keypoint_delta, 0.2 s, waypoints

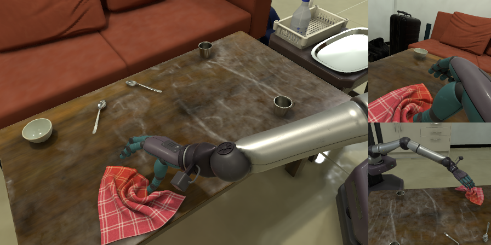R -138 542 345, -62 78 -6, -59 -42 69, 85, tips 14 -5 124, 21 96 126, 4 95 125, -12 96 121, -27 94 107. Camera 639, -4 74 67, 100 5 0

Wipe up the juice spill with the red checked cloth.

R540457496528512500523526518t501498501i500504500m500505500r500505500l499507497
